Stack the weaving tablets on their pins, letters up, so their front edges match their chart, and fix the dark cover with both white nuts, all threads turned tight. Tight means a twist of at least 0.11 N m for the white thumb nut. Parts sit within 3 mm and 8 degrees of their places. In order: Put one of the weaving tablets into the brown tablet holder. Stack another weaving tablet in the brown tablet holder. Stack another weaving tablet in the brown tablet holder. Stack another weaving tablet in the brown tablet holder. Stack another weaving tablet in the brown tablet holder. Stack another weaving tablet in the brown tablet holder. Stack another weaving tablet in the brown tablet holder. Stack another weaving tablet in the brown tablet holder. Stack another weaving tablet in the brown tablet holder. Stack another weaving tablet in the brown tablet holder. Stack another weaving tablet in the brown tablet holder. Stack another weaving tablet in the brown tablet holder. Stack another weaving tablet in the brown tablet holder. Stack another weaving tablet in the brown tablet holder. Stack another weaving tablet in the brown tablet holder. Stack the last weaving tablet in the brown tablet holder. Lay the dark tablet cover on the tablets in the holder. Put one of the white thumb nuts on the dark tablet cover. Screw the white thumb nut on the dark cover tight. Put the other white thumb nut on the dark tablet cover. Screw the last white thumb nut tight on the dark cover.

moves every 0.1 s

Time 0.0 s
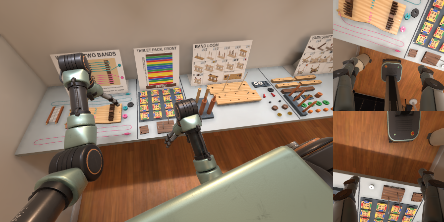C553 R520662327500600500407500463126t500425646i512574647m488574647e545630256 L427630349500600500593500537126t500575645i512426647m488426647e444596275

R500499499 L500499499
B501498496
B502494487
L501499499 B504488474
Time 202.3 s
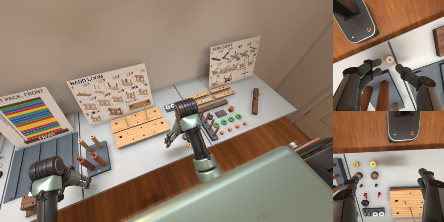C553 R520662327500600500407500463126t500425646i512574647m488574647e545630257 L404683281500600500400500506029t500524645i512477646m488477646e432629207

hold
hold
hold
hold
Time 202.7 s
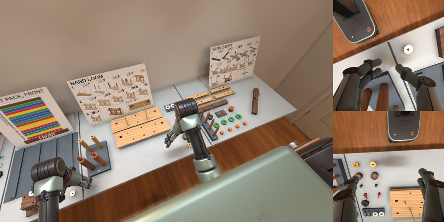C553 R520662328500600500407500463126t500425646i512574647m488574647e545630257 L404684281500600500400500506029t500524645i512477646m488477646e432629207

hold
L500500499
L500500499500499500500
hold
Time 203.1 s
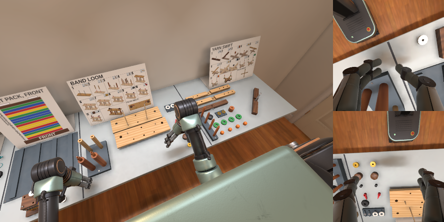C553 R520662328500600500407500463126t500425646i512574647m488574647e545630257 L404684281500600500400500506029t500524645i512477646m488477646e432629207

hold
L495499496500492500500
L489499491500482500500
L482500486500470500500
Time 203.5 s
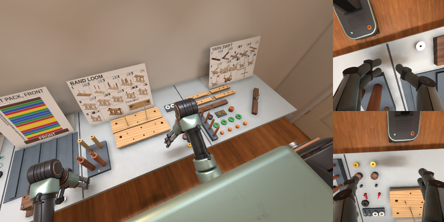C553 R520662327500600500407500463126t500425646i512574647m488574647e545630257 L401684279500600500401500489029t500524645i512477646m488477646e429629205

L478500483500461500500
L474499480500457500500
L472499479500455500500
L475499481500456500500
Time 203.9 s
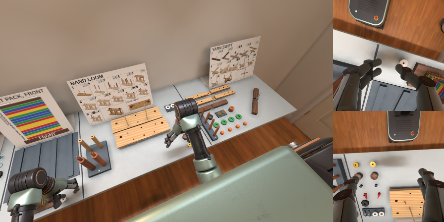C553 R520662328500600500407500463126t500425646i512574647m488574647e545630257 L390684272500600500424500435029t500524645i512477646m488477646e418625198

L478499483500455501500
L483499487500456501500
L489499491500459500500
L495499495500473500500
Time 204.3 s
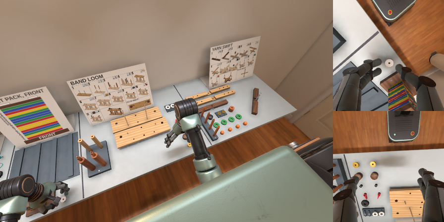C553 R520662328500600500407500463126t500425646i512574647m488574647e545630257 L384684267500600500473500404029t500524645i512477646m488477646e410620193

L499499498500489500500
hold
hold
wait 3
L502499500
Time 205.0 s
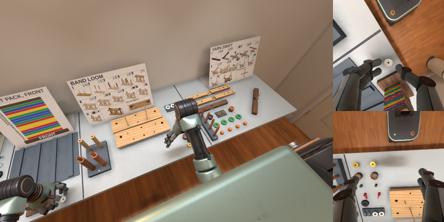C553 R520662328500600500407500463126t500425646i512574647m488574647e545630257 L384684267500600499477499403029t500524645i512477646m488477646e410620192

hold
hold
hold
L500504498
L499510498500501500500
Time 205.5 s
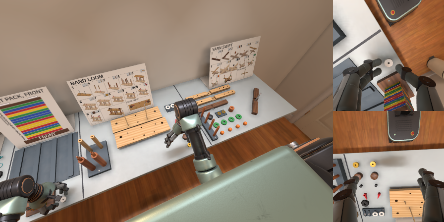C553 R520662328500600500407500463126t500425646i512574647m488574647e545630257 L384685267500600499477499403029t500524645i512477646m488477646e410620192

L499515498
L499515499
L499513499
L500510499t500497500i500503500m500504500
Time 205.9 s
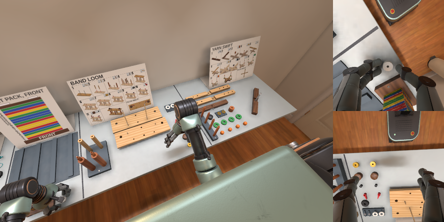C553 R520662328500600500407500463126t500425646i512574647m488574647e545630257 L383691267500600499476499403029t500524645i512477646m488477646e412621194

L501506499t500496500i500504500
Li500504500m500504500
Lt500496500i500504500m500504500
Lt500496500i500504500m500504500
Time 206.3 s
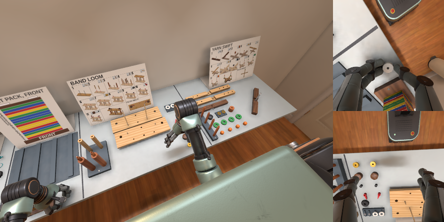C553 R520662328500600500407500463126t500425646i512574647m488574647e545630257 L383692267500600500476500403020t500519645i512482646m488482646e412622194

Li500504500m500504500
Lt500499500i500501500m500501500
Lt500496498i500503499m500504499
Lt500491497i500506498m500506498
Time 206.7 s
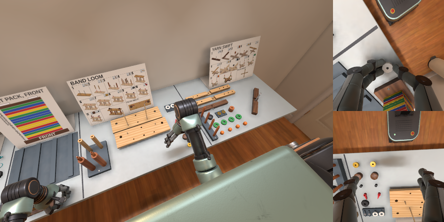C553 R520662328500600500407500463126t500425646i512574647m488574647e545630257 L383692267500600500476500403016t500517645i512484646m488484646e412622194

Lt500491496m500507497
L501497499500501500500t500491497i500507498m500508498
L501486499500503500500
L501471499500506500500m500508498
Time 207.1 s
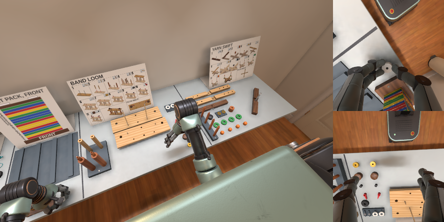C553 R520662328500600500407500463126t500425646i512574647m488574647e545630257 L383689266500600499474499404013t500515644i512485646m488484646e412621193

L501456500500509500500m500508497
L500446500500511500500
L500440500500513500500
L501440500500513500500
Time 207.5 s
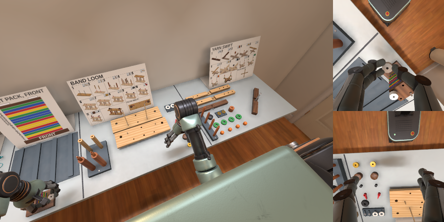C553 R520662328500600500407500463126t500425646i512574647m488574647e545630257 L383668267500600500458499409013t500515644i512486646m488485646e402615189

L502441505500507500500
L503441511501498499500
L505447522505483498500
L506454531509470496500
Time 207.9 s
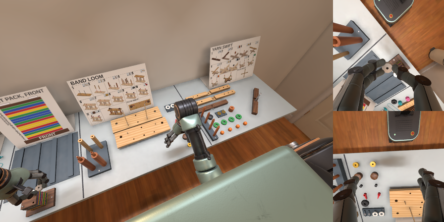C553 R520662328500600500407500463126t500425646i512574647m488574647e545630257 L384645273501600504468504405013t500515644i512486646m488485646e390606193

L508462541511458493500
L509469544512453490500
L509478539510455489500
L506485528507462491500
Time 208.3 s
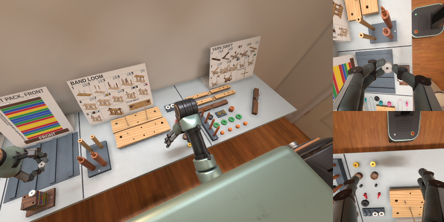C553 R520662327500600500407500463126t500425646i512574647m488574647e545630257 L387634289506598520529518406013t500515644i512486646m488485646e391609204

L503493514503478494500
L502497504
hold
L501499498501500501500
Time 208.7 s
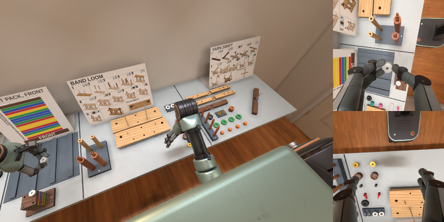C553 R520662327500600500407500463126t500425646i512574647m488574647e545630257 L388633292507597523542518411013t500515644i512486646m488485646e392610207

L501499499
hold
L500499499499498500500
L496501494497488498500
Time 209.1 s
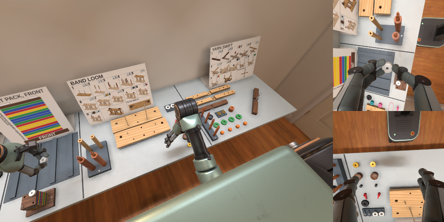C553 R520662327500600500407500463126t500425646i512574647m488574647e545630257 L387633292506597523545518412013t500515644i512486646m488485646e392610207

L490503487495475496500
L483505479492466496500
L478507473490460496500
L475508470489455496500
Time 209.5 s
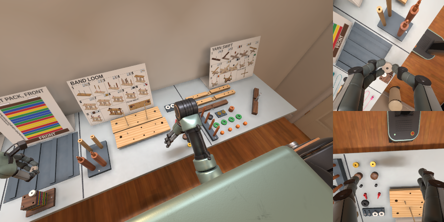C553 R520662327500600500407500463126t500425646i512574647m488574647e545630257 L379636283503599513582506443013t500515644i512486646m488485646e387606202

L474508470489450497500
L475508470490445498500
L475510470491441499500
L475513470495441499500
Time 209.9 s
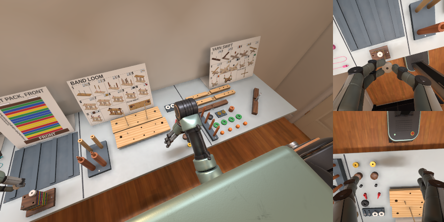C553 R520662327500600500407500463126t500425646i512574647m488574647e545630257 L368640271500600501599499517013t500515644i512486646m488485646e381596194

L476517470498441500500
L479522474500443500500
L484528479500444500500
L489531485500447500500
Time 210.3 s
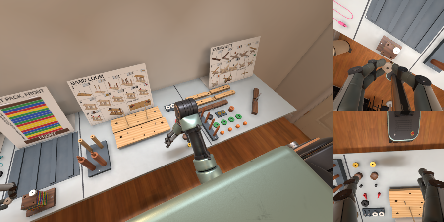C553 R520662328500600500407500463126t500425646i512574647m488574647e546630258 L360651262501600500557500582013t500515644i512486646m488485646e376583185

L494531491500451501500
L497526495500456501500
L500517498500463500500
L501508499500477500500
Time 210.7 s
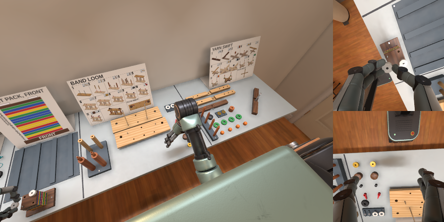C553 R520662328500600500407500463126t500425646i512574647m488574647e546630257 L358661260501600500503500600013t500515644i512486646m488485646e380590184

hold
hold
hold
hold
L498506499
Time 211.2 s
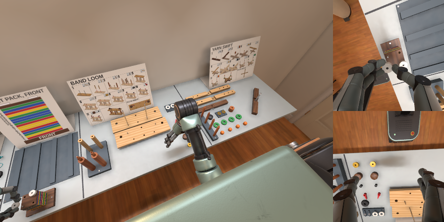C553 R520662328500600500407500463126t500425646i512574647m488574647e546630257 L358661260500600500500500600013t500515644i512486646m488485646e381591184

L495513499
L495516499
L497515500
L499510500
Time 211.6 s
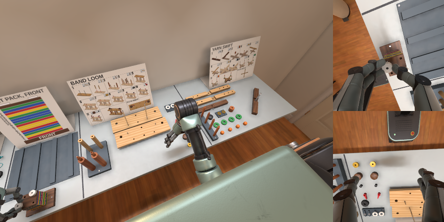C553 R520662328500600500407500463126t500425646i512574647m488574647e546630257 L356668260501600500500500600013t500515644i512486646m488485646e384597186

L501506499
L501503499
L501503499
L501502500
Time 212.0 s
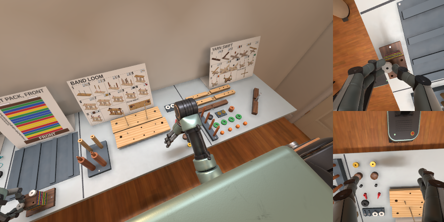C553 R520662328500600500407500463126t500425646i512574647m488574647e545630257 L356670260500600500500500600013t500515644i512486646m488484646e386599187

L501502499500504500500
L502501499500522500500
L502500500500543501500
L502500500500555500500
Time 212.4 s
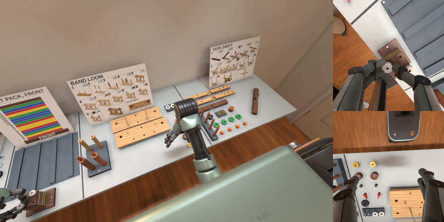C553 R520662328500600500407500463126t500425646i512574647m488574647e545630257 L356670260500600500538500592013t500516644i512486646m488485646e386600187

L502499499500559500500
L502499499500558500500
L502500499500558500500
L502500499500558500500
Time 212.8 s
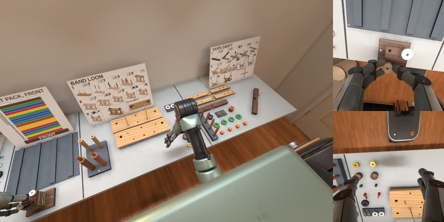C553 R520662328500600500407500463126t500425646i512574647m488574647e545630257 L356670260500600500593500536013t500516645i512486646m488485646e386600187

L502499498500559500500
L501499498500559500500
L501500499500558500500
L501499499500559500500
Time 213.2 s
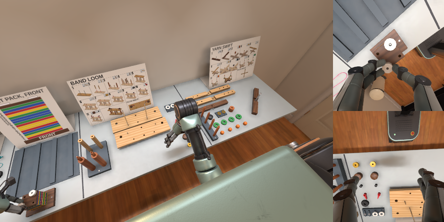C553 R520662328500600500407500463126t500425646i512574647m488574647e545630257 L356670259500600500590500456013t500516645i512486646m488485646e386599187

L501499499500559500500
L500499499500558500500
L500500499500558500500
L500499500500558500500
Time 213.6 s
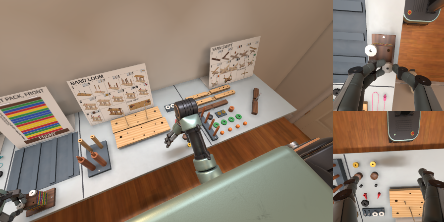C553 R520662328500600500407500463126t500425646i512574647m488574647e545630257 L356670259500600500528500404013t500516645i512486646m488485646e386599186

L500499500500558500500
L500499500500558500500
L500499500500558500500
L500499500500559500500
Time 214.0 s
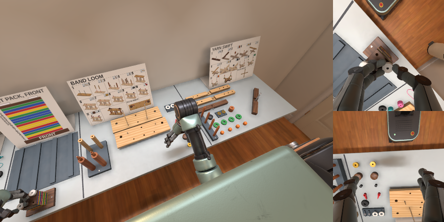C553 R520662328500600500407500463126t500425646i512574647m488574647e545630258 L356670259500600500450500413013t500516645i512486646m488485646e386599186

L500499501500559500500
L501499501500559500500
L501499501500558500500
L501499501500558500500
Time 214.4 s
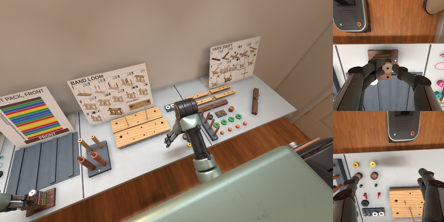C553 R520662328500600500407500463126t500425646i512574647m488574647e545630258 L355670259500600500402500478013t500516645i512486646m488485646e386599187

L501499501500558500500
L502499501500558501500
L502500501500559500500t500494498i500504499m500506498
L502500501500559500500t500498499i500501499m500502499
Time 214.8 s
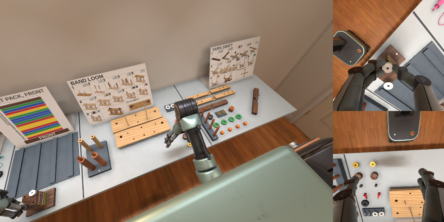C553 R520662328500600500407500463126t500425646i512574647m488574647e545630258 L355671259500600500417500556013t500516645i512486646m488485646e386599187

L502499501500555500500t500501500i500499500m500499500
L503499501500535500500t500502500i500498500m500498500
L502499500500514500500t500503500i500497500m500497500
Lt500503500m500497500
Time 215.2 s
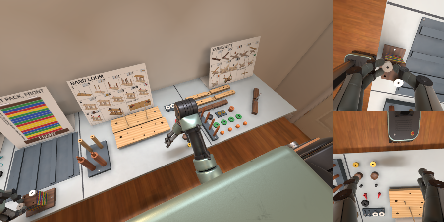C553 R520662328500600500407500463126t500425646i512574647m488574647e545630257 L356670260500600500447500585019t500519645i512483646m488483646e386600187

hold
L501499499500496500500i500499500
L501499499500477500500
L501499499500456500500i500499500m500499500
